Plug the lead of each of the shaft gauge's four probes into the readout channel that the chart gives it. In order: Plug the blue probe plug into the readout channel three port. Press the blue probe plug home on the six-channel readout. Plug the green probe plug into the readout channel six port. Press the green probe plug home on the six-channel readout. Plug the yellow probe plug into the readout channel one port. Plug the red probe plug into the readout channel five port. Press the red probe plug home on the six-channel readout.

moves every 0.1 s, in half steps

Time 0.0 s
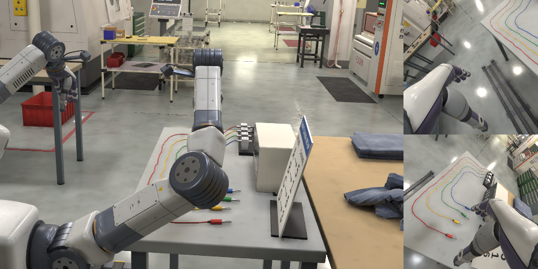C518 R502600571500600500505500600096t515488623i521606624m504606625r487607622l472604602e502602482 L396603631500600500495500400096t515512623i521394624m504394625r487393622l472396602e343601561

hold
R500496500 L500496500
R500486500e500486500 L500486500e500486500
R500472500e500472500 L501470499e499470501
R500456500e500456500 L500456500e499456501
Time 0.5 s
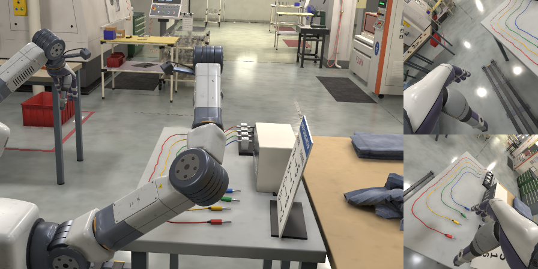C518 R502598571500600500505500600096t515488623i521606624m504606625r487607622l472604602e502599482 L396600631500600500495500400096t515512623i521394624m504394625r487393622l472396602e344599561

R500444500e497446503 L500444500e508448494
R500440500e494444503 L500440500e514444491
R500442500e496446501 L500442500e513446490
R500448500e499450501 L500448500e506450494
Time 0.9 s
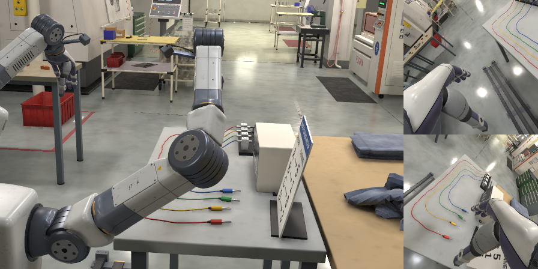C518 R502587571500600500505500600096t515488623i521606624m504606625r487607622l472604602e501589482 L396589631500600500495500400096t515512623i521394624m504394625r487393622l472396602e346589560

R500454500e500454500 L500456500e497454503
R500458500e501456499 L500458500e496456504
R500456500e501454499 L499456501e497454503
R500452500e500452500 L500452500e501452499
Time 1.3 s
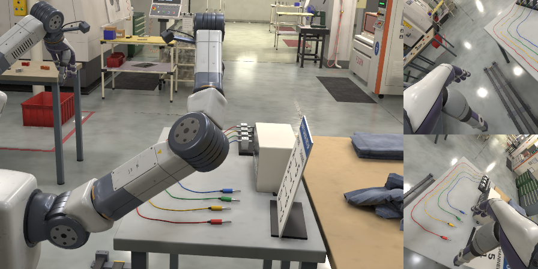C518 R502580571500600500505500600096t515488623i521606624m504606625r487607622l472604602e501580482 L396582631500600500495500400096t515512623i521394624m504394625r487393622l472396602e345580560

R500452500e500452500 L500450500e503452497
R500454500e500454500 L500454500e500454500
R500456500e500456500 L500456500e499456501
R500458500e501456499 L501458501e496456504
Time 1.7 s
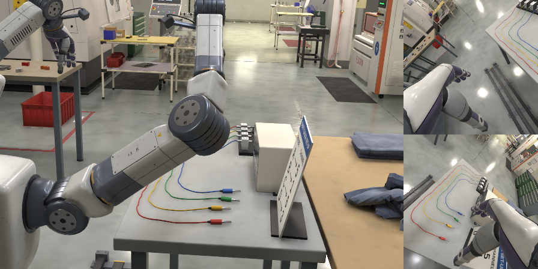C518 R502570571500600500505500600096t515488623i521606624m504606625r487607622l472604602e501571482 L396572631500600500495500400096t515512623i521394624m504394625r487393622l472396602e346571560

R500466500e507462496 L500466500e482460513
R500480500e507476496 L500480500e483474512
R500494500
hold
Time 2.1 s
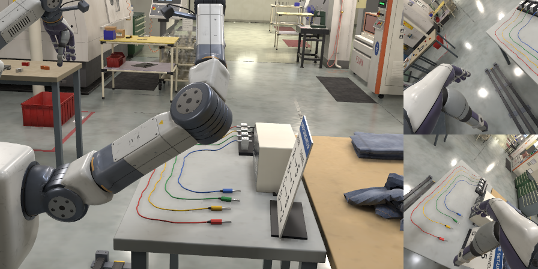C518 R502565571500600500505500600096t515488623i521606624m504606625r487607622l472604602e502566482 L396568631500600500495500400096t515512623i521394624m504394625r487393622l472396602e343566562

hold
hold
hold
B500500499
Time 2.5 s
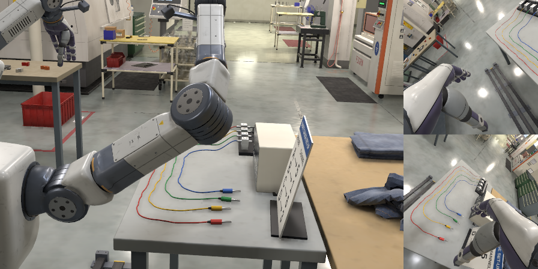C518 R502565571500600500505500600096t515488623i521606624m504606625r487607622l472604602e502566482 L396568631500600500495500400096t515512623i521394624m504394625r487393622l472396602e343566561

B502500495
B505500488
B508500480
B511500472
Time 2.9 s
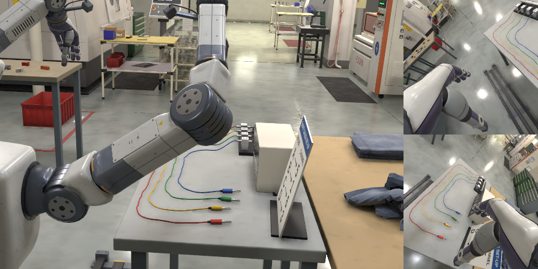C518 R505565568500600500508500600096t515488623i521606624m504606625r487607622l472604602e502566480 L401567632500600500492500400096t515512623i521394624m504394625r487393622l472396602e346566564

B515500465
B518501458
B521502451
B525502444
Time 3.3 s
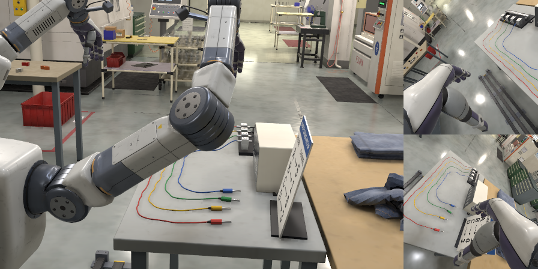C518 R514565561500600500517500598096t515488623i521606624m504606625r487607622l472604602e502567472 L416567634500600500483500401096t515512623i521394624m504394625r487393622l472396602e357566574

B528504438
B531506432
B534507427
B536510424
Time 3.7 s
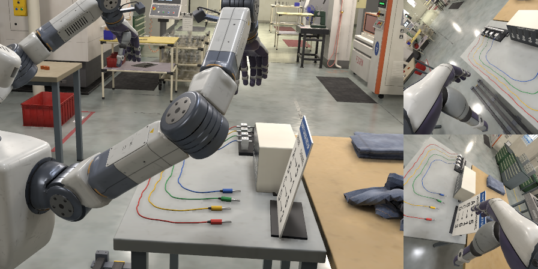C518 R528565544500600500538500593096t515488623i521606624m504606625r487607622l472604602e498567461 L448567637500600500463500407096t515512623i521394624m504394625r487393622l472396602e375566589

B537513421
B539516417
B540519413
B540522411
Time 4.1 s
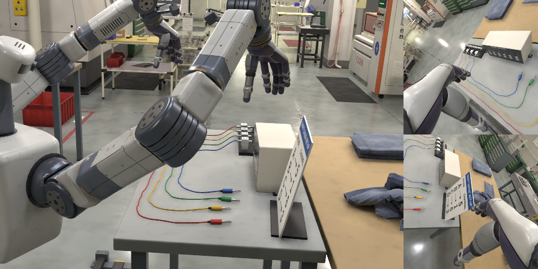C518 R536565525500600500558500581096t515488623i521606624m504606625r487607622l472604602e487567451 L479567633500600500442500419096t515512623i521394624m504394625r487393622l472396602e397566604

B538524413
B538527411
B535529412
B533531413
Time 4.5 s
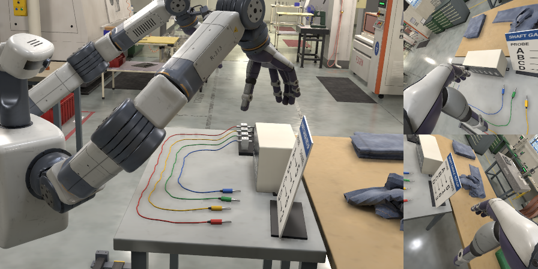C518 R535565504500600500577500564096t515488623i521606624m504606625r487607622l472604602e469567444 L507568623499600500423499436096t515512623i521394624m504394625r487393622l472396602e420566614

B530532414
B527532417
B523532422
B519531426
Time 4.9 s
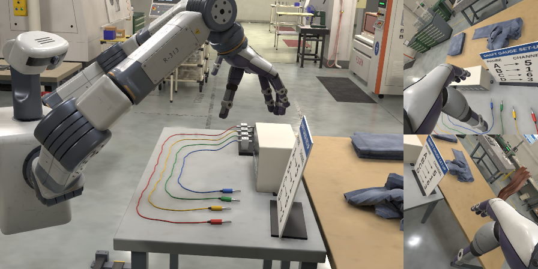C518 R526565487500600500589500547096t515488623i521606624m504606625r487607622l472604602e446567443 L524568610499600500412499453096t515512623i521394624m504394625r487393622l472396602e439566620

B516529429
B514527434
B511525441
B508523446
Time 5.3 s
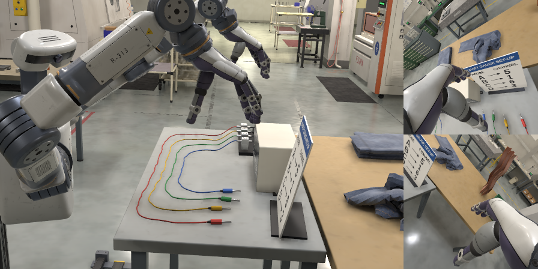C518 R510565472500600500597500526096t515488623i521606624m504606625r487607622l472604602e425567445 L534567591500600500404500474096t515512623i521394624m504394625r487393622l472396602e452566620

B506519453
B505516460
B504513467
B502510475
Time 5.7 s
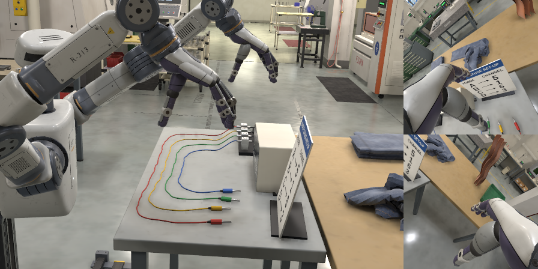C518 R498565465500600500599500514096t515488623i521606624m504606625r487607622l472604602e411567448 L537567580500600500401500485096t515512623i521394624m504394625r487393622l472396602e459566619

B501507483
B501504491
hold
hold
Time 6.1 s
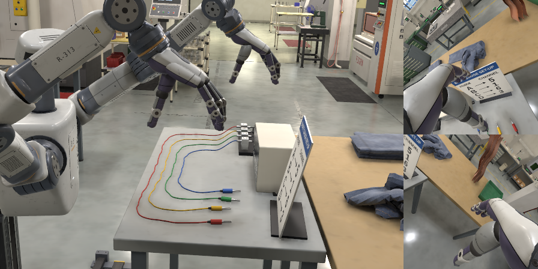C518 R494565463500600500599500511096t515488623i521606624m504606625r487607622l472604602e407566449 L537567577500600500401500489096t515512623i521394624m504394625r487393622l472396602e460566618

hold
hold
hold
hold
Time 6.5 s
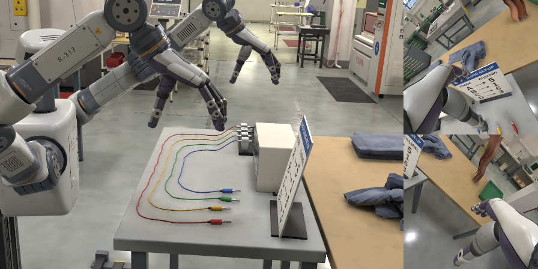C518 R495565463500600500599500511096t515488623i521606624m504606625r487607622l472604602e407566449 L537567577500600500401500489096t515512623i521394624m504394625r487393622l472396602e460566618

hold
hold
Lr500502500
Li501500500m501500500r500520501l501508504
Li502500500r501551487l503537506
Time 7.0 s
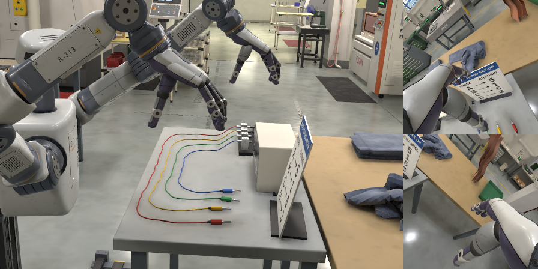C518 R495565463500600500599500511096t515488623i521606624m504606625r487607622l472604602e407566449 L537567577500600500401500489096t515512623i522395624m505394625r488408622l473402605e460566618

Li502500500m502500500r502561457l507561486
Lr502539448l506551460
Lr502513465l504524457
Lr501501488l500503473
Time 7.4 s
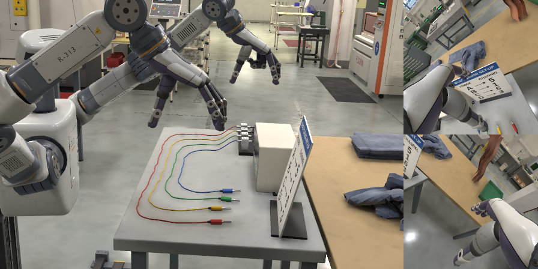C518 R495565463500600500599500511096t515488623i521606624m504606625r487607622l472604602e407566449 L537567577500600500401500489096t515512623i523394624m506394625r490460570l479462567e460566618

Ll500500492
L499502501500498500500t500495501i500507501m500506500r500499496l500499496
L496518513500492500500t500488501i500515501m500512500
L492538526499484499500t500486501i501514501m500512500e514508569
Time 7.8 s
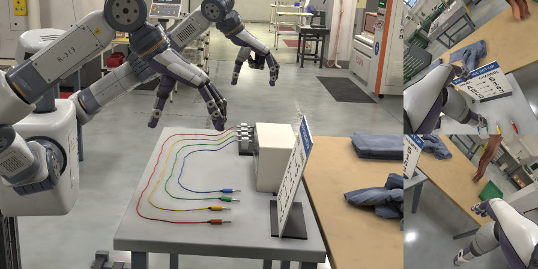C518 R495565462500600500599500511096t515488623i521606624m504606625r487607622l472604602e407566449 L537569578500600500401500486084t515503624i523406626m506403625r490460566l479461560e461566620

L485564544499472499500t500487500i501511500m500512500e513508599
L481582557499464499500t500488500i500511500m500512500e510512604
L479592563497460500500t500487500i500510500m500512500e512524597
L479596563497458500500t500488500i500511500m500512500e512532586
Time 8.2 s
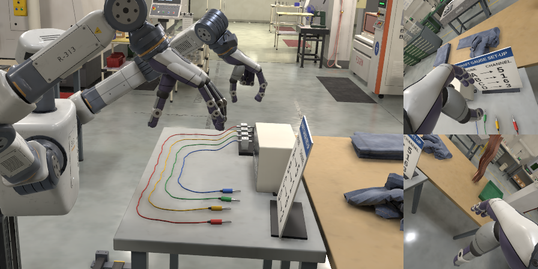C518 R495565463500600500599500511096t515488623i521606624m504606625r487607622l472604602e407566449 L534582587502600499406501467057t515489624i524419626m506416625r490459566l479461560e463569639

L477594561497458500500t500489500i500512500m500512500e503524575
L477594561500458500500t500491500i500512500m500512500e496514565
L476592563500458500500t500491500i500506500m500505500e488506558
L476594563500458500500t500497500i500503500m500505500e488506550
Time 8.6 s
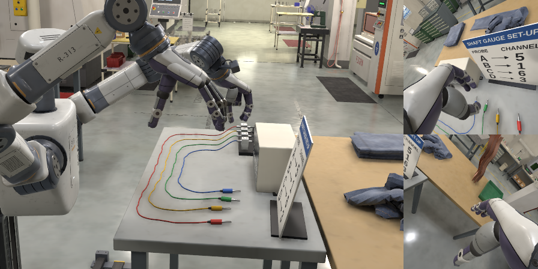C518 R495565463500600500599500511096t515488623i521606624m504606625r487607622l472604602e407566449 L529602600503600499420501440030t515476625i524432626m506430625r490459566l479461560e463572652

L479594563499458499500t500497500e485502544
L479594563499458499500t500497499i500503499m500503499l500500499e487502540
L479594563499458499500t500498500i500501500m500501500e492512537
L476594563497458500500e494514535
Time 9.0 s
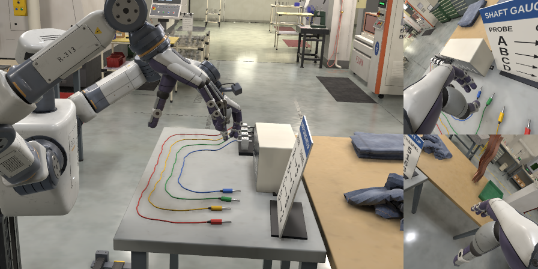C518 R495565463500600500599500511096t515488623i521606624m504606625r487607622l472604602e407566449 L525618610504600499437502422025t515473624i524434625m506433625r490459566l478461559e460573660

L477594561497458500500i500499500e495512528
L479592563499458499500e498516526
L479594563500458500500e503528525
L477594564500458500500
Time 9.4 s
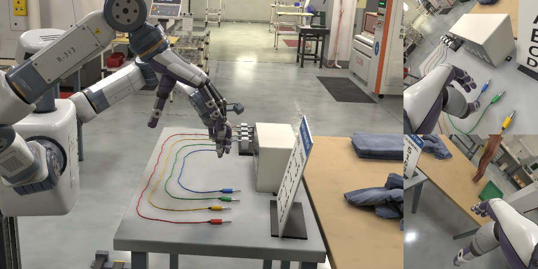C518 R495565463500600500599500511096t515488623i521606624m504606625r487607622l472604602e407567449 L520638623506600499464501407025t515473625i524433625m506433625r490459566l478461559e460577666

L477594561499458499500
L479594563499458499500
L477594561499458499500
L480588558499460499500e503544525
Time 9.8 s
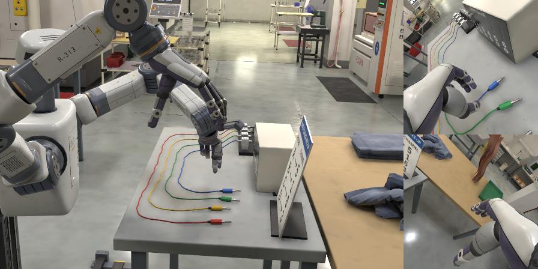C518 R495565463500600500599500511096t515488623i521606624m504606625r487607622l472604602e407566449 L516655635507600500490500400025t515473625i524433625m506433625r490459566l478461559e461586672

L482572547499468499500e500532520
L486552534500476500500
L492528520
hold
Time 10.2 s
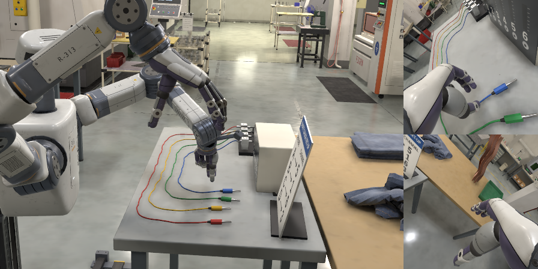C518 R495565463500600500599500511096t515488623i521606624m504606625r487607622l472604602e407566449 L514664641507600500504500400025t515473625i524433625m506433625r490459566l478461559e461591675

hold
L501500499500500500500
hold
L511506500
L531518502500498500500
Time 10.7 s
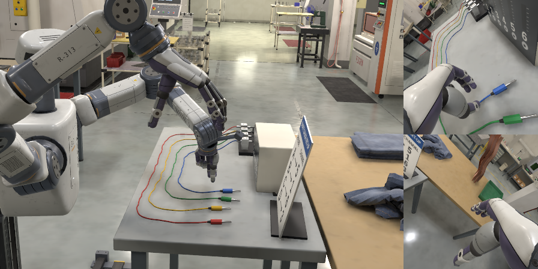C518 R495565463500600500599500511096t515488623i521606624m504606625r487607622l472604602e407566449 L514665641507600500504500400025t515473625i524433625m506433625r490459566l478461559e461592675

L550530503
L564540503499496501500
L558542503
L540538502
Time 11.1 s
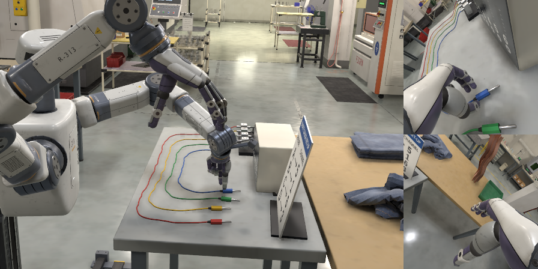C518 R495565463500600500599500511096t515488623i521606624m504606625r487607622l472604602e407566449 L525672642506600500507500400025t515473625i524433625m506433625r490459566l478461559e466597670

L517534500
L503532500
L500528500
hold
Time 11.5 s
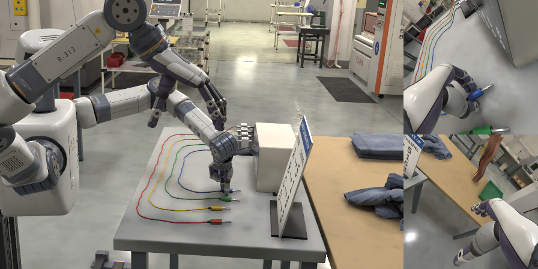C518 R495565463500600500599500511096t515488623i521606624m504606625r487607622l472604602e407566449 L526677642506600500507500400025t515473625i524433625m506434625r490459566l478461559e467601668

hold
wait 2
L500504500m501499501
L500500500t500495500i500505500m501504501e500492497
Lm500504501
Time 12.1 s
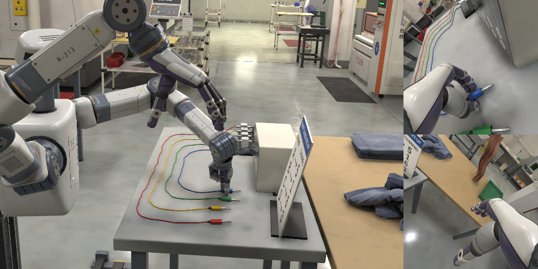C518 R494565463500600500599500511096t515488623i521606624m504606625r487607622l472604602e407567449 L526677642506600500507500400023t515472625i524434625m507435625r490459566l478461559e467601668

L501500499t500495500i500505500m500504500
Lt500495500i500505500m500505500
Lt500495500i500505500m500505500
L500500500t499500500i500501500m500505500
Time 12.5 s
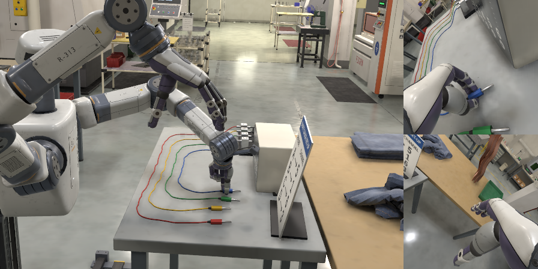C518 R495565463500600500599500511096t515488623i521606624m504606625r487607622l472604602e407566449 L526677642507600500506500400012t515467625i524440626m507440626r490459566l478461559e467600668

Lt500494498i499503499m500502499
Lt501486495i499505497m499504497r500500497l501500498
L500498500t502481493i498508497m499506496
L497480500r500500497l501500497
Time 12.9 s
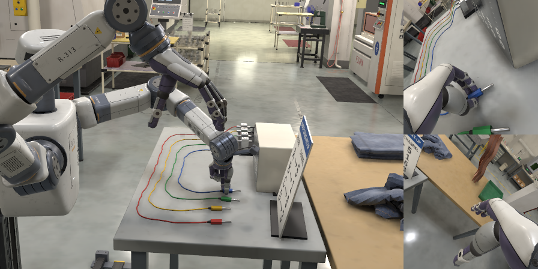C518 R495565463500600500599500511096t515488623i521606624m504606625r487607622l472604602e407566449 L526677642506600500506500400010t515465624i524440625m506440625r490460564l479461558e467600668

L493458502m500508497r500500497
L490438510t502485495i499509497l500500498
L489434526500502500500r500500497l500500498
L490450557500504500500
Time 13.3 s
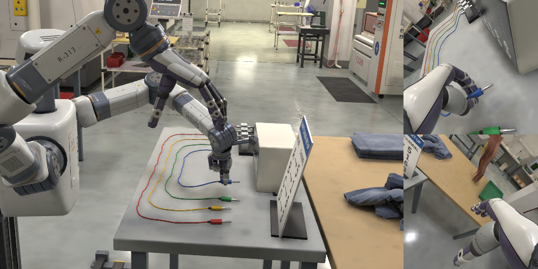C518 R495565463500600500599500511096t515488623i521606624m504606625r487607622l472604602e407566449 L525667644507600500506500400010t515465624i524440625m507440625r490460561l479460555e465595671

L492472586500506500500t501485495r500500497l500499498e459482560
L492492606500506500500e453490566
L494498610500508500500r500499498l500499498e450496566
L492502612500508500500e447498563
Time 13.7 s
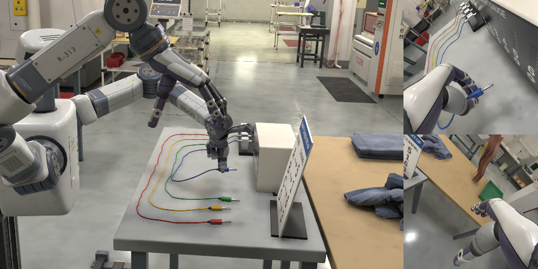C518 R495565463500600500599500511096t515488623i521606624m504606625r487607622l472604602e407566449 L523664659507600500503499400010t515465624i524440625m507440625r491460558l479460553e456593683

L494500610501508499500
L494500608501508499500r499499499l500499499
L495498601500508500500
L496500585
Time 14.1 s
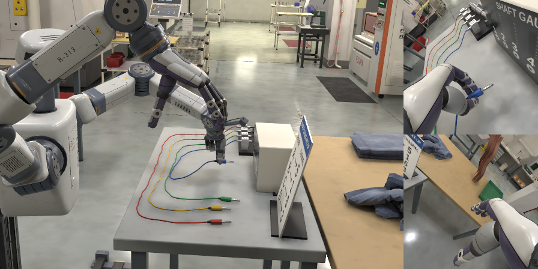C518 R495565463500600500599500511096t515488623i521606624m504606625r487607622l472604602e407566449 L522664682507600499496499400010t515465624i524440625m507440625r490458557l478458551e446594693

L497500561500504500500r500498499
L498500531
hold
L500500500
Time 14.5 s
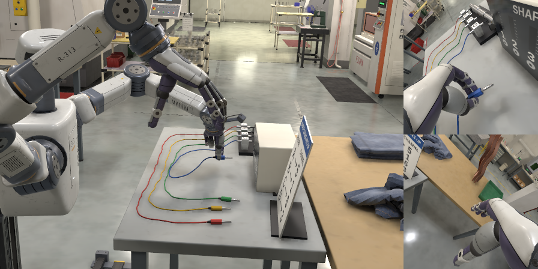C518 R495565463500600500599500511096t515488623i521606624m504606625r487607622l472604602e407566449 L521664690507600499495499400010t515465624i524440625m507440625r490457556l478458551e442595697

hold
hold
L521504498
L545508496503500500500e539502468
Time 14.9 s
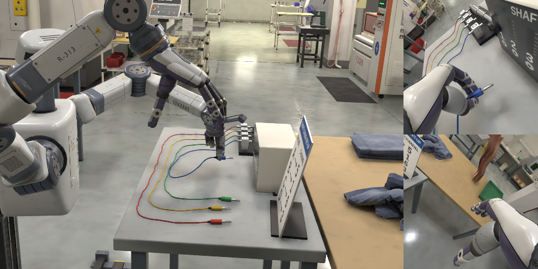C518 R494565463500600500599500511096t515488623i521606624m504606625r487607622l472604602e407566449 L523664690507600499495499400010t515465624i524440625m507440625r490457556l478458551e443595696

L572512494e557508452
L583512494e563512444
L575510494e556516448
L559504496501498499500
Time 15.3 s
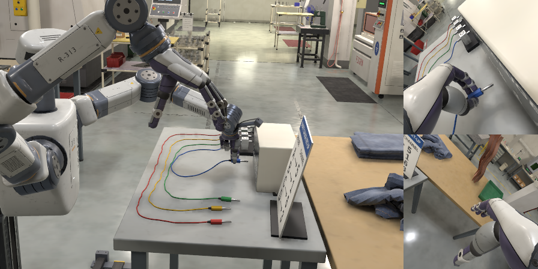C518 R495565463500600500599500511096t515488623i521606624m504606625r487607622l472604602e407566449 L537666689506600500495500400010t515465624i524440625m507440625r490457556l478458551e454597687

L544500498
L532500498
L528500497
L524500498
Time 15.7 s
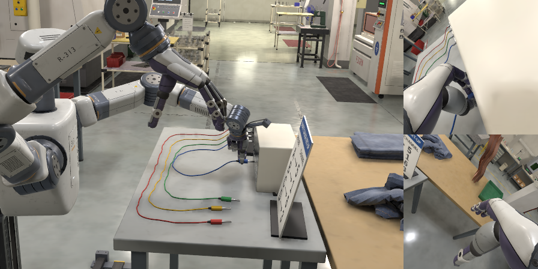C518 R495565463500600500599500511096t515488623i521606624m504606625r487607622l472604602e407566449 L544666688507600501496501400010t515465624i524441625m507440625r490457556l478458551e459600681

L517498500
hold
L503500500
hold
hold
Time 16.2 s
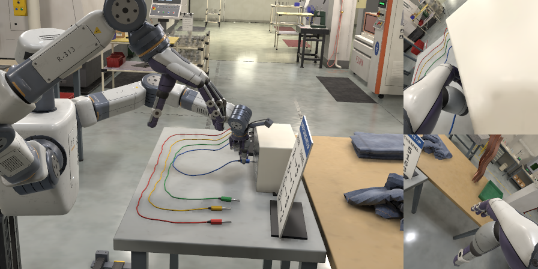C518 R494565463500600500599500511096t515488623i521606624m504606625r487607622l472604602e407566449 L545666689507600501496501400010t514465624i524441625m507440625r490457556l478458551e461601679

hold
Lt504476491i498513496m499512494
L503500500t505470486i497516494m499516492
L504500499t505469486
Lt505468485i497517493
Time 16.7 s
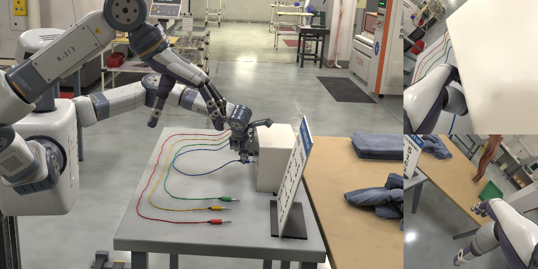C518 R494565463500600500599500511096t515488623i521606624m504606625r487607622l472604602e407566449 L545666689507600501496501400009t515465624i524441625m508441625r490457556l478458551e461601679

L507500498499498499500m497516491
L510500498
L511500497500496500500
L513500496
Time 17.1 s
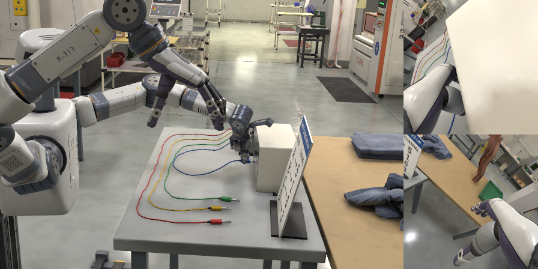C518 R494565463500600500599500511096t515488623i521606624m504606625r487607622l472604602e407566449 L546666689507600500497501400009t514465624i525442625m507441625r490457556l478458551e462601678

L511500497500496500500
L511500497
L511500497
L513500496500498500500
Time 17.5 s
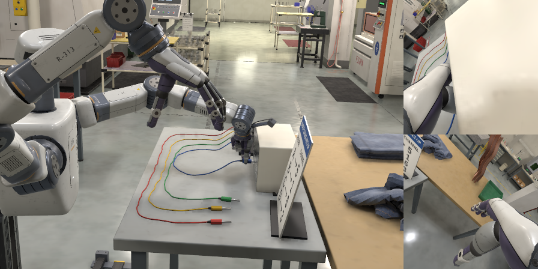C518 R494565463500600500599500511096t515488623i521606624m504606625r487607622l472604602e407566449 L547666689507600501500501400009t514465624i525442625m507441625r490457556l478458551e463602676

L515502495t507468485m499516492
L515502495
L515502495500502497500
L517500494
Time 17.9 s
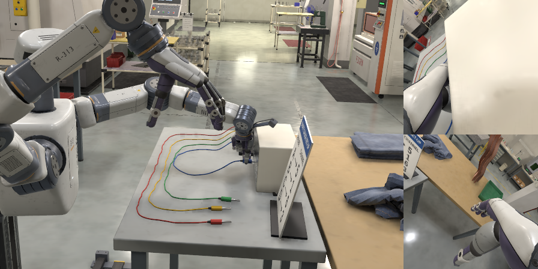C518 R494565463500600500599500511096t515488623i521606624m504606625r487607622l472604602e407566449 L547666689506600501501501400009t513465624i525443625m508441624r490457556l478458551e464603675

Lt509467485
L520500494
L520502494
L517502494
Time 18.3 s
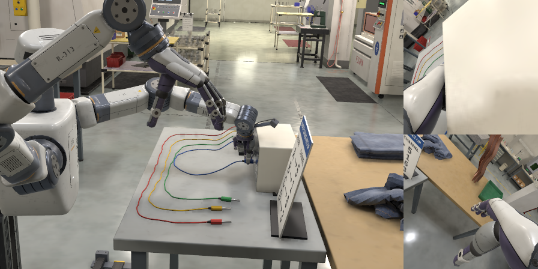C518 R494565463500600500599500511096t515488623i521606624m504606625r487607622l472604602e407566449 L549666688507600501501501400009t514465624i525443625m509441624r490457556l478458551e465603674

L514500494
L515500495
L518500495t509467484m496516492
L520500494
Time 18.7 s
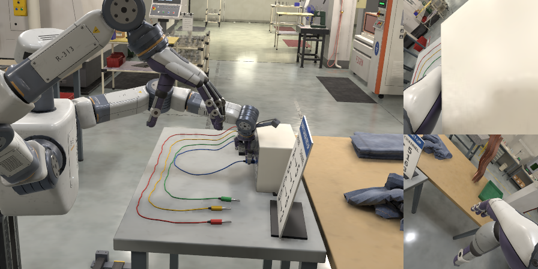C518 R494565463500600500599500511096t515488623i521606624m504606625r487607622l472604602e407566449 L550666688507600501501501400009t513465624i525443625m507441625r490457556l478458551e466604672

L521502495
L521502495t513467484
Lt508467485m502515493
hold
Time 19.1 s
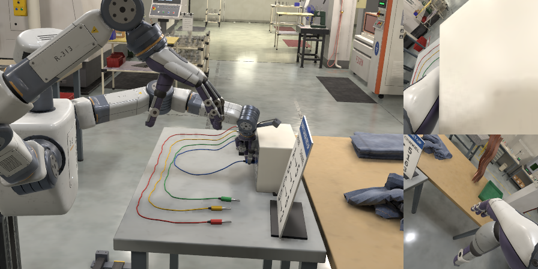C518 R494565463500600500599500511096t515488623i521606624m504606625r487607622l472604602e407566449 L551666688507600501501501400009t511465624i525443625m503441625r490457556l478458551e467605671

hold
hold
hold
L506502497
L496500499
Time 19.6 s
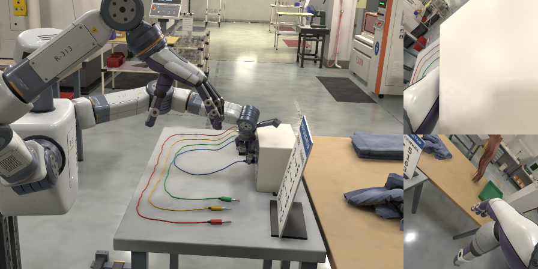C518 R494565463500600500599500511096t515488623i521606624m504606625r487607622l472604602e407566449 L551666688508600501501501400008t510465624i525442625m507441625r490457556l478458551e466605672

L493500499
L493500499t506475490i496512496m498512495
L497500497t501491498i498504499m499504499
L500500500t499501500i500499500m500499500
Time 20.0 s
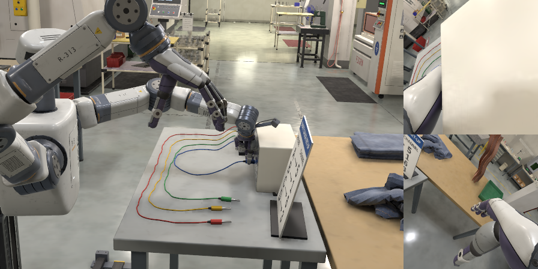C518 R495565463500600500599500511096t515488623i521606624m504606625r487607622l472604602e407566449 L550666688508600501500501400010t511465624i524441626m507440625r490457556l478458551e465603674

L500502500t499503499i501498499m501497499
L497498500t499505499i501496499m500496499
L483484500t502508500i500492500m500492500r500502504l501502502e489478514
L466466501t503506500i499494500m499496500r500501503l501503503
